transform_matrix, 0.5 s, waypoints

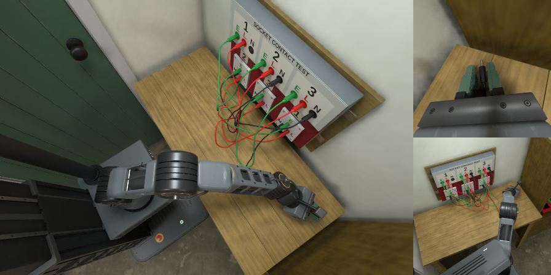R 558 -440 782, 39 -77 -50, -89 -45 0, 22. Base. Camera 294 -270 1541, 15 33 -93, 82 -56 -7
matrix: 0.223 -0.894 0.390 0.558 -0.445 -0.449 -0.775 -0.440 0.867 -0.001 -0.498 0.782; gripper: 0.022
base: 0.000 0.000 0.000

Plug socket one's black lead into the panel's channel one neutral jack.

matrix: 0.225 -0.894 0.388 0.558 -0.455 -0.449 -0.769 -0.440 0.861 -0.004 -0.508 0.779; gripper: 0.000
base: 0.000 0.000 -0.001
